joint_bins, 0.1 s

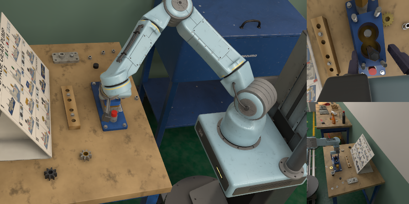R joints -125 -62 -111 111 -121 103 110, 532 -185 71, 1 -50 -87, -100 0 -1, 64. Torso joints 524. Camera 821 788 1071, -32 -65 -69, -94 28 17

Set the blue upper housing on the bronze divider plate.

128 131 130 127 131 129 125 226 128
